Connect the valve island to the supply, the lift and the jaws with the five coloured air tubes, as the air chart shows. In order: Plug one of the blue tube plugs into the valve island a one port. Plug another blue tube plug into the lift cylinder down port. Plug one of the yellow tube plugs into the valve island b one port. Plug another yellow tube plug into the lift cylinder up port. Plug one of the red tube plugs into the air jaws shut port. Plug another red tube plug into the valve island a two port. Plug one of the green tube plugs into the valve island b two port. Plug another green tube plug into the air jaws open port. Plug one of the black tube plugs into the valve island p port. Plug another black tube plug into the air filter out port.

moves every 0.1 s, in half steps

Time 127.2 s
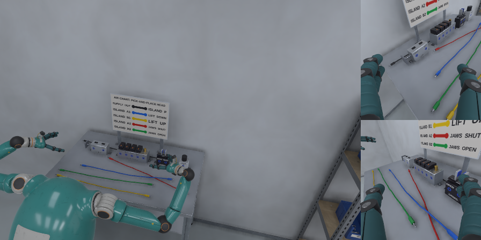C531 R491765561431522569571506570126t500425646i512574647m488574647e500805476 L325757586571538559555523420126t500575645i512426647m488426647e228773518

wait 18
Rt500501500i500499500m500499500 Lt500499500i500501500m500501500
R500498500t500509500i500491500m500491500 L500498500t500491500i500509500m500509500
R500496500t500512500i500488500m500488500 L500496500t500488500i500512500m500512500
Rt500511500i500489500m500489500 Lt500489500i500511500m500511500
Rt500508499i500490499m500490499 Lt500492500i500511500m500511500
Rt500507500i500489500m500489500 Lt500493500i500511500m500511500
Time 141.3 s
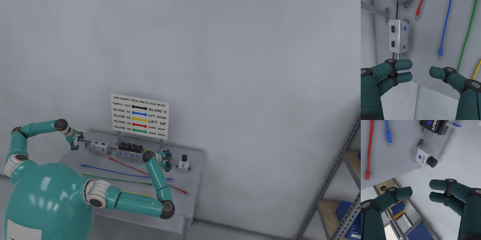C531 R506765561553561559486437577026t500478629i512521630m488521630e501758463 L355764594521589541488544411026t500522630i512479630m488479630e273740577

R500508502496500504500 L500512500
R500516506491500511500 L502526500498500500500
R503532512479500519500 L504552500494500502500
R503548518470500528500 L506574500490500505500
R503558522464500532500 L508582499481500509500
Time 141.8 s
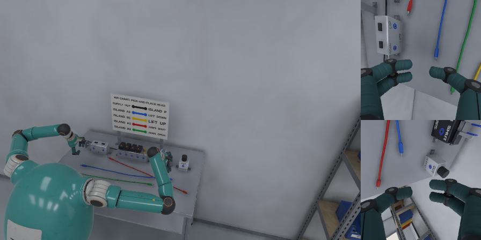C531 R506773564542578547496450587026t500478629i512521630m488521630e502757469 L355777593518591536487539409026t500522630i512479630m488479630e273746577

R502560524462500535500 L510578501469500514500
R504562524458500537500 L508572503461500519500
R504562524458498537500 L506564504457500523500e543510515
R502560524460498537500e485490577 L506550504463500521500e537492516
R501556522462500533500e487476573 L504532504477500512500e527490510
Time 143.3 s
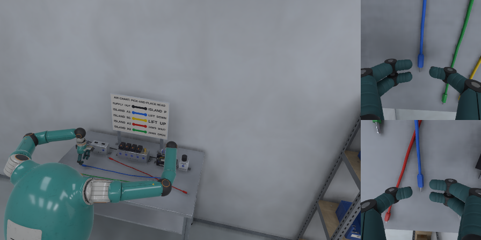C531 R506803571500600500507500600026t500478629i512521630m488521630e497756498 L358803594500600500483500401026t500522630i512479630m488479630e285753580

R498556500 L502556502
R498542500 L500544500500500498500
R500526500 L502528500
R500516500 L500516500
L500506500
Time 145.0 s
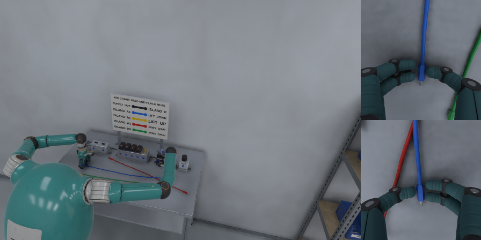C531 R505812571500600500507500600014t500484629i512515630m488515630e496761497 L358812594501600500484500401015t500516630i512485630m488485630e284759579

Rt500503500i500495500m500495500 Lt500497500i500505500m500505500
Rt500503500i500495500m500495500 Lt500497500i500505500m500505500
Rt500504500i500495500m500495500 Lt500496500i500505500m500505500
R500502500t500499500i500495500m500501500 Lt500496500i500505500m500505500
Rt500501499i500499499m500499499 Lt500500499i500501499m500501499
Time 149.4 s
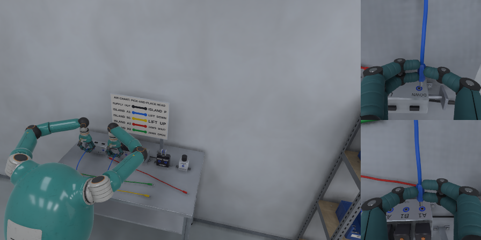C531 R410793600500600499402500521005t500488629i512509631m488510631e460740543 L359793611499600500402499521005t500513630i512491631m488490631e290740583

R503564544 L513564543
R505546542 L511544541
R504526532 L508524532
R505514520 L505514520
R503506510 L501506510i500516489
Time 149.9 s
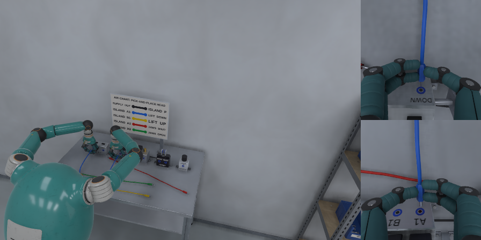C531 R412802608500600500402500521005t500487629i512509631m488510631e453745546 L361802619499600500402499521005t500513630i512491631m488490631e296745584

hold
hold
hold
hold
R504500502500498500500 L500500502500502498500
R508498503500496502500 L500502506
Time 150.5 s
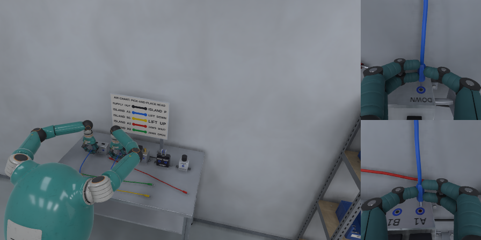C531 R412802609500600500402500520005t500487629i512509631m488510631e453745546 L361802620500600500402500522005t500513630i512491631m488490631e296746584

R507498508t500517489i500483487 L501502508
R505500510 L503502510
R503500512 L503500510500502500500
R501500512 L503500510
R501500510 L503498510
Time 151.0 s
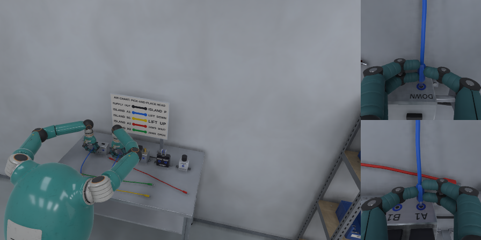C531 R413802611499600500402499519005t500487630i512509631m488510631e451745547 L362803622500600500403500523005t500513630i512491631m488490631e297746584

R503500510 L503500510
R503500510 L501500510
R503500512 L503500512
R503500514 L503500514
R503500516 L505500516
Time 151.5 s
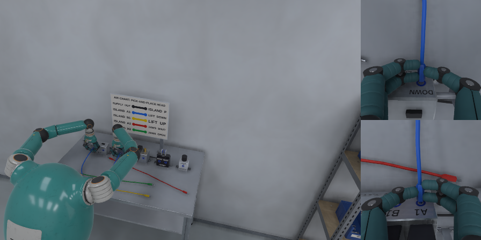C531 R413802614499600500402499519005t500487630i512509631m488510631e449745547 L362803624500600500403500523005t500513630i512491631m488490631e299746585

R503502516 L505500516
R505500518 L503498518e512490501
R505500520 L503498522
R506502524 L506500526
R506502526t500519487i500484490m500484490 L506502526
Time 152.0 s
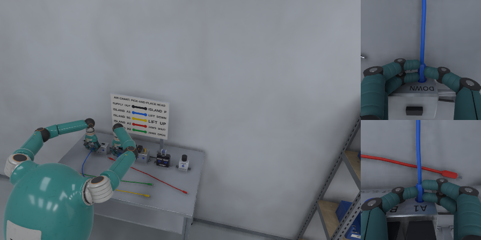C531 R414802615499600499402499519005t500487630i512509631m488509631e446744548 L363803626500600499403500523005t500513630i512491631m488491631e302745585

R506500524 L506500526
R502502504500500500500 L500502504500500500500
hold
hold
hold
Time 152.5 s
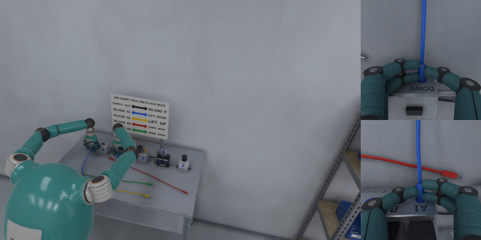C531 R414802615499600499402499519004t500488630i512509632m488510631e446745548 L363803626500600499403500523005t500513630i512491631m488491631e301745585

hold
hold
R500500502502500500500 L500500502502500500500
R500500498 L500500498
hold
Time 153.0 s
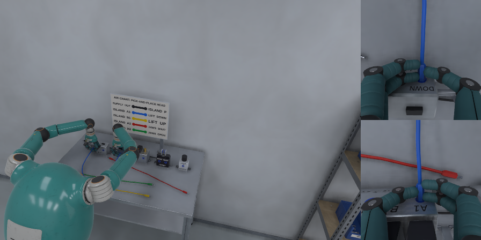C531 R414802615499600500402499519004t500488630i512509632m488510631e447745548 L363803626500600500403500523005t500513630i512491631m488491631e300745585

R500500498
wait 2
Rt500517488i500485490m500485491 Lt500490494i500508495m500508495
Rt500509493i500493494m500493495 L500498500t500500501i500501500m500501500
R500500500t500500498i500502498m500502498 Lt500502500i500498500m500499500
Rt500496500i500506499m500505500 Lt500503500i500497500m500497500
R500496502t500496500i500506499m500506500 L500498502t500504500i500495500m500496500
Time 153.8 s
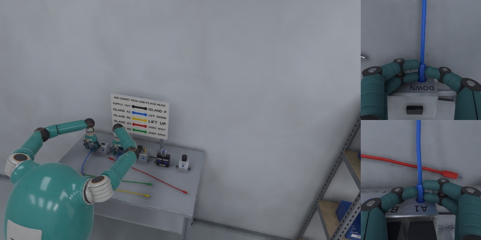C531 R414802615499600500402499519009t500486629i512512630m488512630e447745548 L363802626500600500403500523009t500515630i512489631m488489631e301745585

R500494500t500496500i500506500m500506500 L500496500t500500499i500499500m500499500
R500486496t500492500i500508500m500508500 L500486496t500507500i500491500m500492500
R499476490t500494500 L497474490i500491499m500491499
R497462480 L495460478t500506500m500492500
R496452468500502500500 L492452466500496498500m500496500
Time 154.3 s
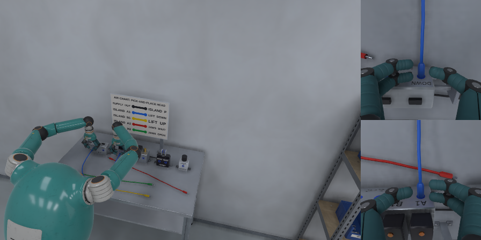C531 R413795612499600500402499519025t500478629i512521630m488521630e450742547 L362796623500600500403500523025t500522630i512480631m488480631e299743585

R503450452504510500500 L485452455504490496500
R514458439508518501500 L476460447508480493500
R533474428514532503500 L464474446513468489500
R551486420518544505500e608500431 L456488445517456485500t500499500
R558494416520550507500e607500419 L454494445519450483500
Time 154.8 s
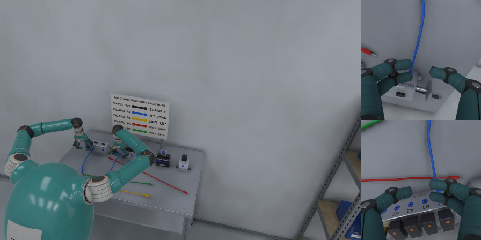C531 R421787594499599514411493544026t500478629i512521630m488521631e471741536 L353788609508599514401509495026t500522630i512479631m488479631e280739580

R558496416522550506500e596500413 L456494445519450481500
R558498416522550506500 L456498447519450481500e425486459
R560498416522552506500 L454498447517448483500
R559498418518552507500 L456502447507448487500
R557504418513552507500 L456508447497448492500
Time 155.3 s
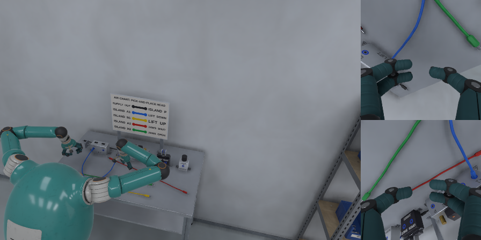C531 R437787572504594533441476577026t500478629i512521630m488521631e493739511 L341788595511594532416526453026t500522630i512479631m488479631e261736570

R557506422503552508500 L455512453486448497500
R559512422491552509500 L455518453476448498500
R559514422481552511500 L457520453472448500500
R559516422479550513500 L457518453470450500500
R559516424479550513500 L457518455470452500500
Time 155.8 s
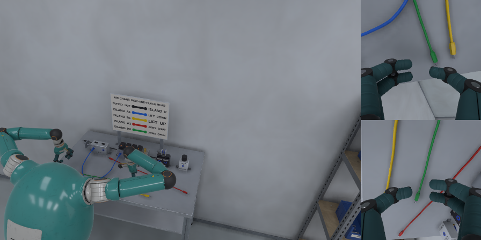C531 R452791550508598520486481597026t500478629i512521630m488521631e501734489 L329792582502599513448512415026t500522630i512479631m488479631e255735565

R559518422477552514500 L459518457474454500500
R557516424477550514500 L470514466480464501500
R553514430479546511500 L480508477486476501500
R541512447485534509500 L491504491
R528508466490522505500 L498502498498498500500
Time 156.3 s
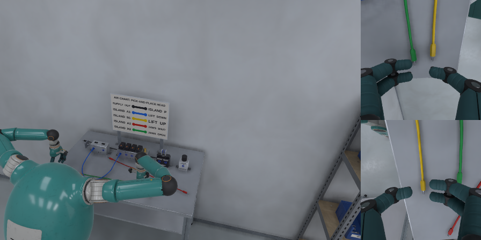C531 R465795532501600501527499596026t500478629i512521630m488521631e502723469 L323795576500600500470500405026t500522630i512479631m488479631e250734560

R513504485494510502500
R504500496
hold
hold
hold
B498495505
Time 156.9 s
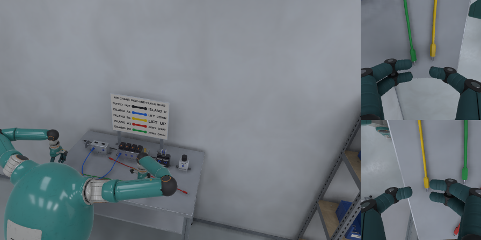C531 R466795531500600499529501596026t500478629i512521630m488521631e502722467 L323795576500600500470500405026t500522630i512479631m488479631e250734560

B495487513
L502498498 B493479520
B493476522
B494479519
B496487512
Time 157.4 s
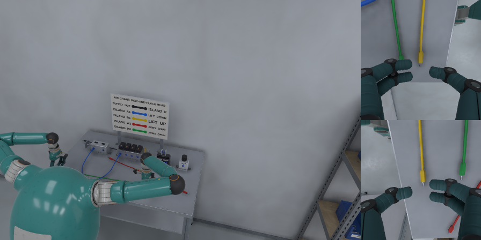C531 R472795532500600499523501597026t500478629i512521630m488521631e511722470 L326795566500600500476500403026t500522630i512479631m488479631e253734547

hold
hold
hold
hold
hold
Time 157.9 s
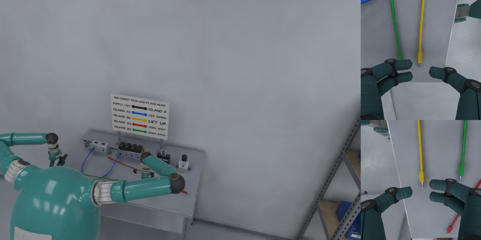C531 R471795532500600499522501597026t500478629i512521630m488521631e511722471 L325795566500600500476500403026t500522630i512479631m488479631e254734546

hold
hold
R498514500 L500514502
R500532502 L500530502
R498552502 L500550502500498500500
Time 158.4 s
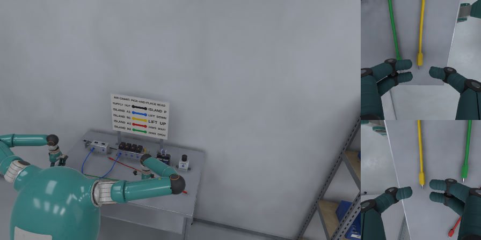C531 R471799532500600499522501597026t500478629i512521630m488521631e512724472 L325799567500600500476499403026t500522630i512479631m488479631e254736546

R498562504 L500560504
R498562502502502500500 L500560504
R498548502 L500548502
R500532500 L500530500
R500518500 L500518500
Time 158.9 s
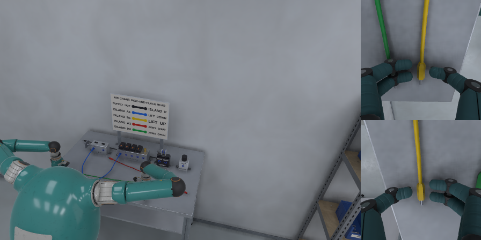C531 R471812533500600500523500597026t500478629i512521630m488521631e513731475 L325812567500600500477500403026t500522630i512479631m488479631e255743547

hold
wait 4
Lm500499501
Lm500498501
hold
hold
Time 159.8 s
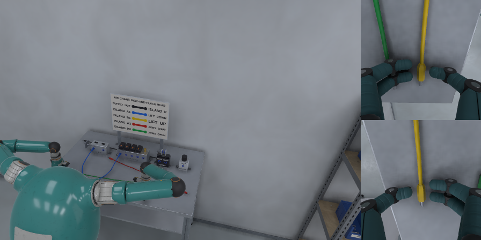C531 R471812533500600500523500597026t500478629i512521630m488521631e513732475 L325812567500600500477500403026t500522630i512479631m488479631e255743547

hold
hold
R502502500
Lm500499500
R502502502t500506500i500495500m500495500 L500502500t500495500i500505500m500505500
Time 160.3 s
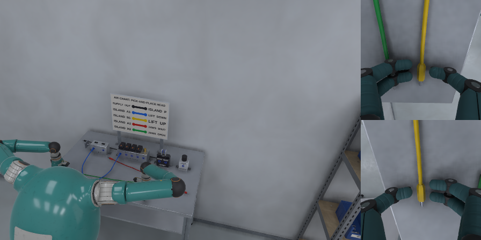C531 R471813533500600500523500597026t500478629i512521630m488521631e513732475 L325812567500600500477500403026t500522630i512479631m488479631e255743547

R502502502
Rm500495500 Li500505500m500505500
Rt500503500i500495500m500495500 Lt500497500i500505500m500505500
Rt500502500i500495500m500495500 Li500505500m500505500
Rt500502500i500495500m500495500 Lt500497500i500505500m500505500
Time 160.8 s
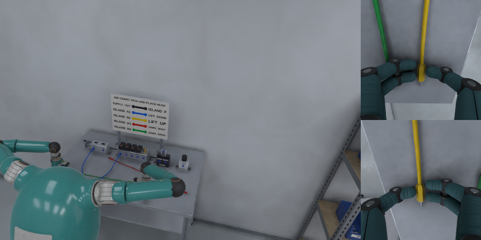C531 R472813533500600500523500597013t500484629i512514630m488514631e513732475 L325812567500600500477500403013t500516630i512486631m488486631e255743547

Rt500503500i500495500m500495500 Lt500497500i500505500m500505500
Rt500504500i500495500m500495500 Lt500496500i500505500m500505500
Rt500499500i500495500m500501500 Lt500499500i500505500m500501500
R500502500t500500499i500500499m500499499 Lt500501499i500505500
Rt500502498i500499498m500497498 L500502500t500499498i500501499m500502499
